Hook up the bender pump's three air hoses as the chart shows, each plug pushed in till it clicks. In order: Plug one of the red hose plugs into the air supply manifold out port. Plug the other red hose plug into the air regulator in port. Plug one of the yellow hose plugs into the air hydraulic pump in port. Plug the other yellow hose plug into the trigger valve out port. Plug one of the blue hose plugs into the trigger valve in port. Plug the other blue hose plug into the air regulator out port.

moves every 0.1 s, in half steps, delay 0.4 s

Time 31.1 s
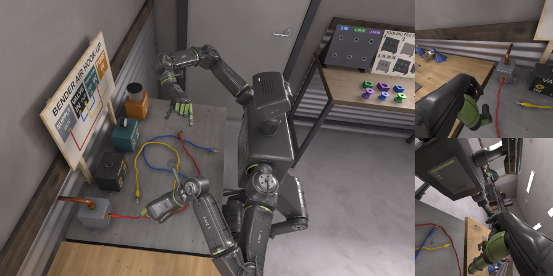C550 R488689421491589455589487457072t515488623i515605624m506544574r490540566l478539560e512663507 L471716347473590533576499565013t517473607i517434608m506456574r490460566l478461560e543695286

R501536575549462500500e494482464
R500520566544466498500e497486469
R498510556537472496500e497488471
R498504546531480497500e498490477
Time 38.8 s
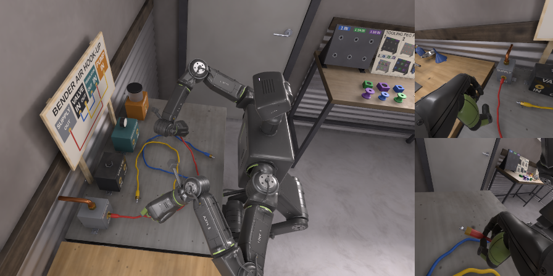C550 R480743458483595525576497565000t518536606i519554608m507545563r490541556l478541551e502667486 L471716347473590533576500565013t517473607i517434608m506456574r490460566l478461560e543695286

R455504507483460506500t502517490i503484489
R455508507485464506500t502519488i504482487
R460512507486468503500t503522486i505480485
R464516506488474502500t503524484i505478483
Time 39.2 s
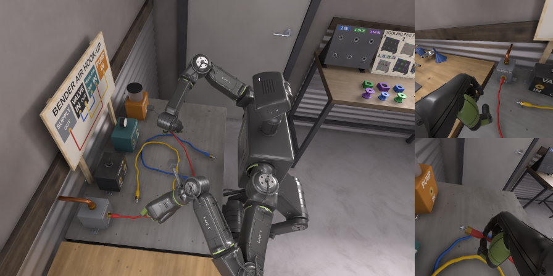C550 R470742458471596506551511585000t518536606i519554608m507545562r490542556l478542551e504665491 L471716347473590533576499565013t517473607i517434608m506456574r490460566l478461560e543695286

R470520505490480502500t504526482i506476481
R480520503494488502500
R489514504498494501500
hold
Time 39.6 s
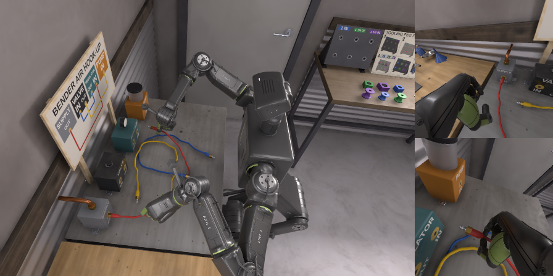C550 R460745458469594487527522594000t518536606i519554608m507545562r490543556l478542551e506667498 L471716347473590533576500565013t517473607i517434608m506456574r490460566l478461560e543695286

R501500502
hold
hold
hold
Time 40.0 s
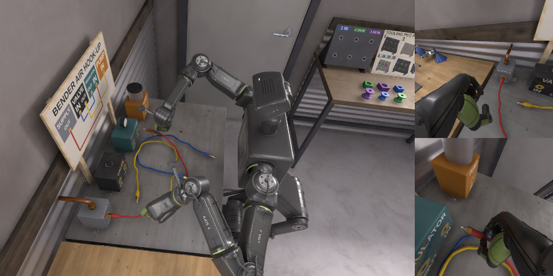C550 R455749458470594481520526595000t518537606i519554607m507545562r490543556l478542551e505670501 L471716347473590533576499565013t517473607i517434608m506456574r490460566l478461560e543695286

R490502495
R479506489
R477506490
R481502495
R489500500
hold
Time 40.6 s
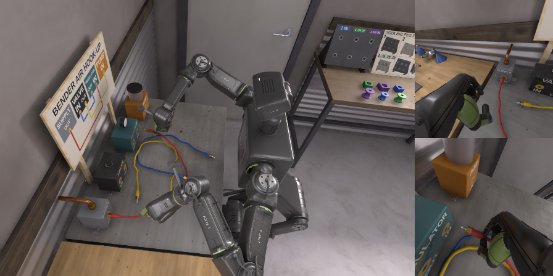C550 R454749458470594481520526595000t518537606i519554607m507545562r490543556l478542551e505671500 L471715347473590533576500565013t517473607i517434608m506456574r490460566l478461560e543695286

hold
hold
hold
R497498499
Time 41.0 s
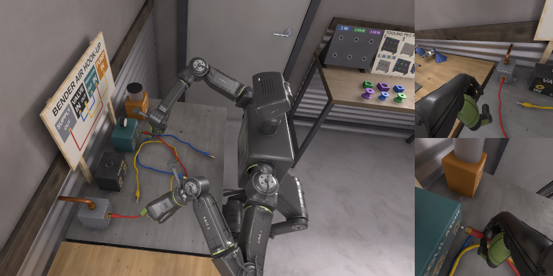C550 R450751456470594481520525595000t518537606i519554608m507545562r490543556l478542551e503673496 L471716347473590533576499565013t517473607i517434608m506456574r490460566l478461560e543695286

R495500498
R495500498
R494498502
R491496505
R490496506
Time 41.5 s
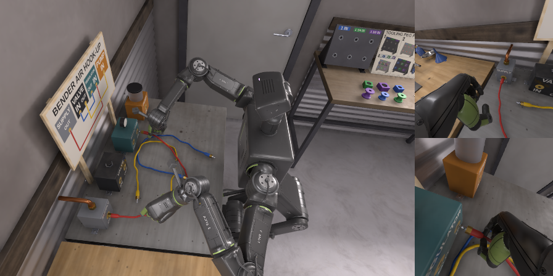C550 R449751455470594481520525595000t518537606i519554607m507545562r490543556l478542551e502673496 L471716347473590533576500565013t517473607i517434608m506456574r490460566l478461560e543695286

R492494507
R493490509
hold
hold
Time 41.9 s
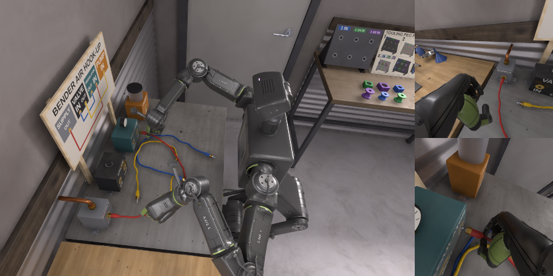C550 R447751456470594481520525595000t518537606i519554607m507545562r490543556l478542551e502673495 L471716347473590533576500565013t517473607i517434608m506456574r490460566l478461560e543695286

hold
hold
hold
hold
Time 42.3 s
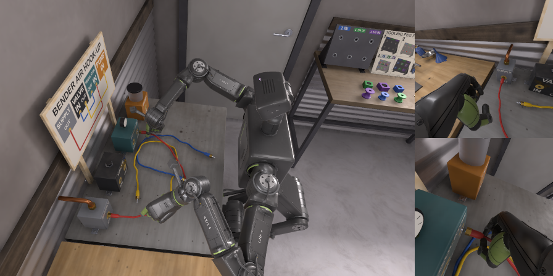C550 R447750456471594481520525595000t518537606i519554608m507545562r490543556l478542551e502673495 L471715347473590533576500565013t517473607i517434608m506456574r490460566l478461560e543695286

R493496505
R488494507499498496500
R481490507498496490500
R482492505498496490500
R481492505498496494500
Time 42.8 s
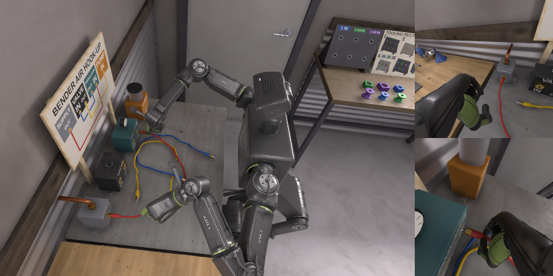C550 R447750456470594481520525595000t518537606i519554607m507545562r490543556l478542551e502673495 L471715347473590533576500565013t517473607i517434608m506456574r490460566l478461560e543695286

R479494506499498498500
R477496507
R473498508
R471498507
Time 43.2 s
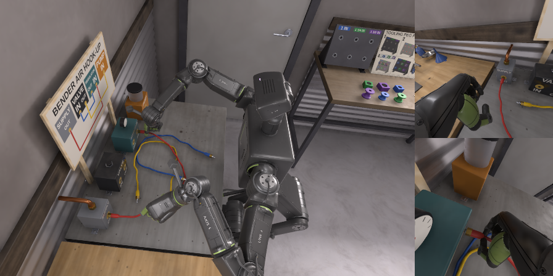C550 R445749457476595480519525595000t518537606i519555608m507545562r490543556l478542551e501674494 L471715347472590533576500565013t517473607i517434608m506456574r490460566l478461560e543695286

R471496507
R475496507t504526481
hold
hold
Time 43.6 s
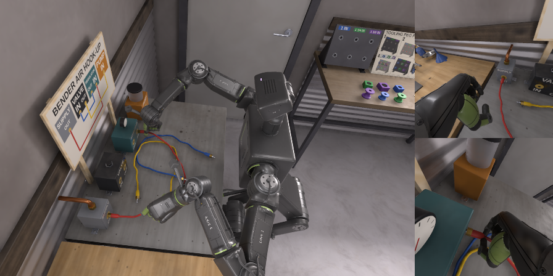C550 R445749457478595480519525595000t518537606i519555608m507545562r490543556l478542551e501675494 L472715347472590533576500565013t517473607i517434608m506456574r490460566l478461560e543695286

hold
R481496507
R488496507t503518488i504482487m500499503r500499502l500499501
R490494508t501504496i501498496m500499506r500499504l501498506
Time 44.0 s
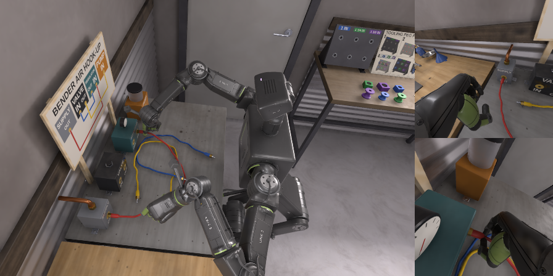C550 R444749457478595480519525595000t517537606i519555608m507545562r490543556l478542551e501675493 L472715347472590533576500565013t517473607i517434608m506456574r490460566l478461560e543695286

R494494507t500493500i499510499m500499510r500499506l501498505
Rt500490501i499512500r500499505l500499504
R498492505t501489502i498512501r500500502
R508476505t501492501i499505501m499500503r500500502l500500502
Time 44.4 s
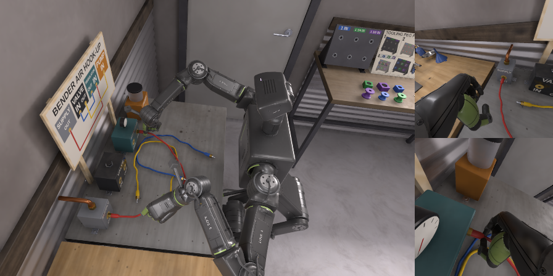C550 R444749457477595480519525595000t517537606i519555608m507545564r490542557l478541551e501675494 L471715347472590533576500565013t517473607i517434608m506456574r490460566l478461560e543695286

R519452505500494500500t501498500i499500500r500500502
R540434498505480502500t500502499i500498500
R554428484508464503500r500500502l500500502
R544444453508454505500
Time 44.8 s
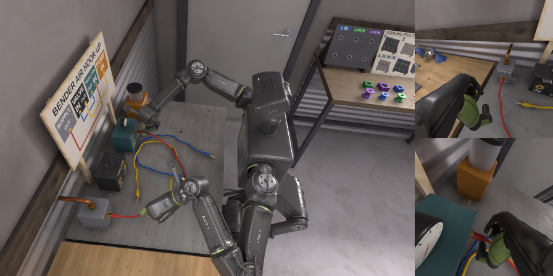C550 R443747458477595480519525595015t517526607i517568608m507544573r490541562l478539557e502673495 L470716347473590533576499565013t517473607i517434608m506456574r490460566l478461560e543695286

R525466426510448509500t500501500
R508482415510446509500r500499501l501500501
R499492419508446510500
R495498425507446512500e493492466
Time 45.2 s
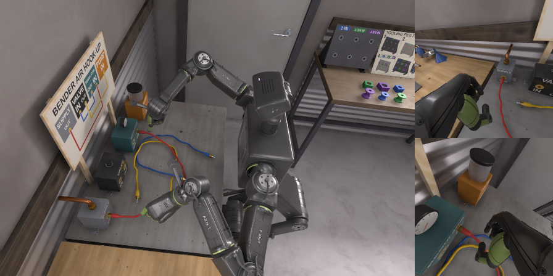C550 R452733453479595479494520598013t517527606i517566608m506544574r490541565l478539559e507664498 L471715347473590533576500565013t517473607i517434608m506456574r490460566l478461560e543695286

R494500429505446513500e496494472
R492500430503446514500
R490500431502446512500
R490502431501446513500
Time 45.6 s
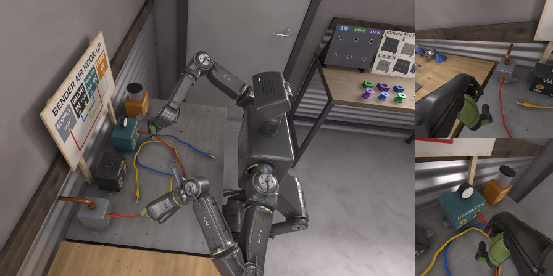C550 R453731437481596477458513590012t517528606i517566608m506544574r490540566l479539560e506662492 L471716347473590533576499565013t517473607i517434608m506456574r490460566l478461560e543695286

R490502431499446513500
R492502428499444513500
R490502429497446514500
R488508425494446513500
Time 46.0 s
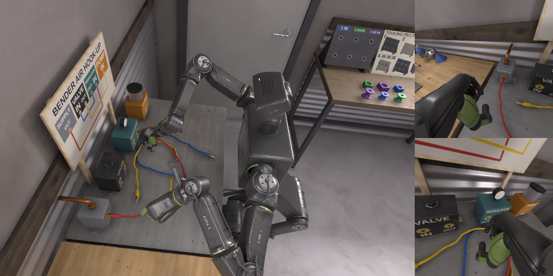C550 R450732418483594472421504561012t517528606i517566608m506544574r490540566l479539560e504662486 L471716347473590533576500565013t517473607i517434608m506456574r490460566l478461560e543695286

R488514423494446513500
R488528423494450511500e481540477
R488542430491454510500e479546474
R492554452492464507500
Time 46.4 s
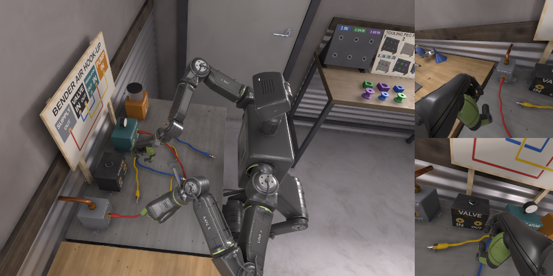C550 R449733404487593465404497528012t517528606i517566608m506544574r490540566l479539560e502665485 L471716347473590533576500565013t517473607i517434608m506456574r490460566l478461560e543695286

R495558476495476504500
R497550493497488503500
R500536500
R503520501
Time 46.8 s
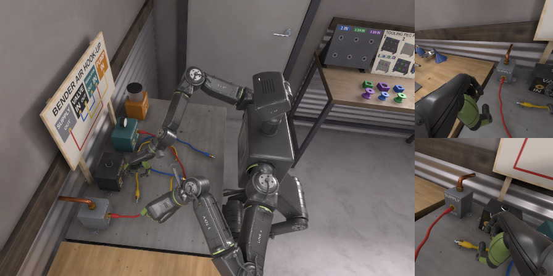C550 R446740387495590457401490491012t517528606i517566608m506544574r490540566l479539560e498674480 L471715347473590533576500565013t517473607i517434608m506456574r490460566l478461560e543695286

hold
hold
hold
hold
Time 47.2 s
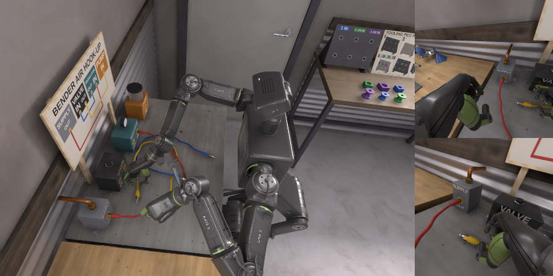C550 R446751384497589455402488484012t517528606i517566608m506544574r490540566l479539560e496684479 L471716347473590533576500565013t517473607i517434608m506456574r490460566l478461560e543695286

hold
hold
R501496504
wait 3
R501510497t500502499i500497499
R500522494t501510496i502490495m500500498r500500498l500500498
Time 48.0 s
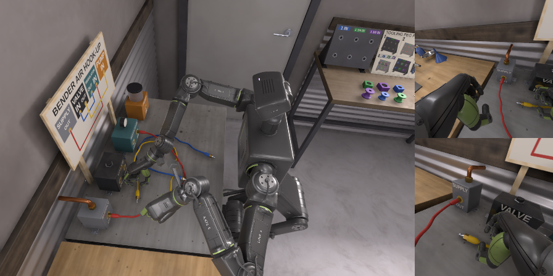C550 R446751385497589455402488484012t517528606i517566608m506544574r490540566l479539560e496684479 L471716347473590533576500565013t517473607i517434608m506456574r490460566l478461560e543695286

R500526494500502500500t500504499i501496499m501500500r500500499l500500499
R499526498t501512496i502489496m500500498r500500498l500500498
R502524499t500498502i500500502m500500501r500500501l500500501
R503518501t501506498i501493498m500500499r500500499l500500499
R503508501t499494503i498506503m500500502r500500502l500500501
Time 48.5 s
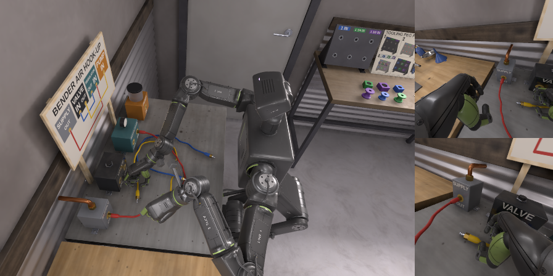C550 R446754383497589455402488484004t518533604i518561605m506544573r490540565l479539559e495687477 L471716347473590533576500565013t517473607i517434608m506456574r490460566l478461560e543695286

Rt499493504i499505502
R501502502t498490506
Rt498490505
R503504501t498492505
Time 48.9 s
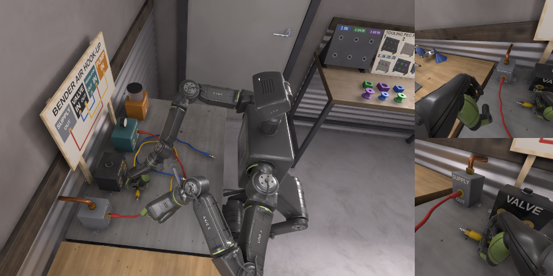C550 R445758383496589455402488485000t519538603i519557606m506543573r490540565l479539559e495690477 L471716347473590533576500565013t517473607i517434608m506456574r490460566l478461560e543695286

Rt499503501i500496501
R504500499t500504500
R504500499i500495500
Rt501503499i501494499
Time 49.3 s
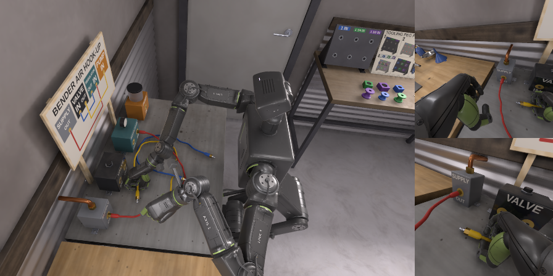C550 R445759383496589455402488485006t518531606i518562607m506544574r490540566l478539559e495690477 L471716347473590533576500565013t517473607i517434608m506456574r490460566l478461560e543695286

R503498501t500502500i501494500
Rt500502500i501495500
Rt500503500i501495499
Rt500502498i501496497
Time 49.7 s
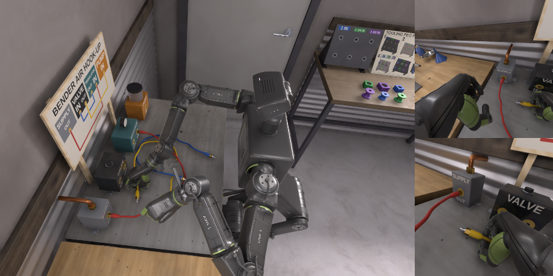C550 R445759383496589455402488485001t517534606i518558608m506543574r490540566l478539559e495690476 L471716347473590533576500565013t517473607i517434608m506456574r490460566l478461560e543695286

Rt501512493i502487492m500500497r500500497l500500498
Rt502515491i503484489l501500497
Rt501513493i502487492m500500497r500500497
Rm500500497r500500497l501501497
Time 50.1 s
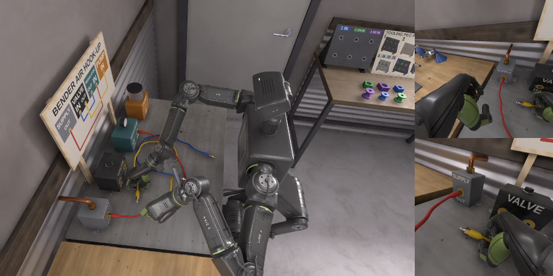C550 R445759383496589455402488485000t518535607i519555609m506543574r490540566l478539559e495690476 L471716347473590533576500565013t517473607i517434608m506456574r490460566l478461560e543695286

Rt501514492i503486491m500500497r500500497
R503490503498500501500t501515492m500500497r500500497l500500498
R504472505498502501500t501515491i503485490m500500497r500500497l500500498
R512450504499506498500t502516491m500500497l500500498
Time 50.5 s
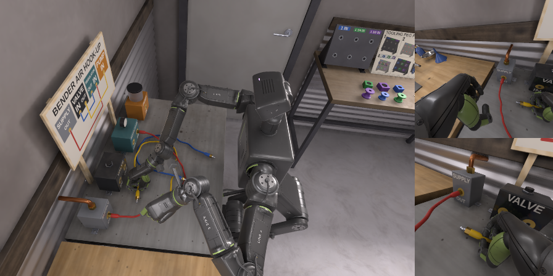C550 R446759383496589455402488485000t518535606i519553608m506544571r490540563l479539557e495691476 L471716347473590533576500565013t517473607i517434608m506456574r490460566l478461560e543695286

R532432500500514496500t502517490i504484489m500500497r500501497l500501498
R548422507502522495500m500500497l500501498e512438498
R554426529502530493500t502519489i504482487m500500497e517434511
R549440556503536490500t503521487i505480485m500501498r499501499l500501499e520440524
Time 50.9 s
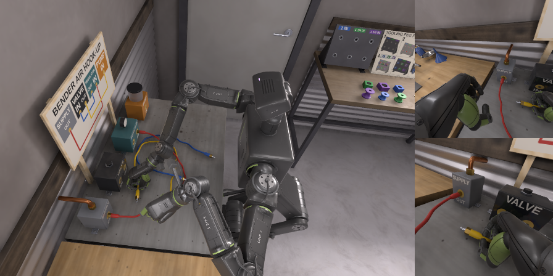C550 R446755383496589454402488486000t518536606i519553608m506544567r490540560l479540554e495687478 L471716347473590533576499565013t517473607i517434608m506456574r490460566l478461560e543695286

R534464583502538489500t503523484i505478482l500501499e520458540
R518484602502542489500t504526482i506476480m500501499r499501499e518474551
R510494610501544487500t504526481i506476479r500501499e518482551
R509498606499546485500r500502499e519486549
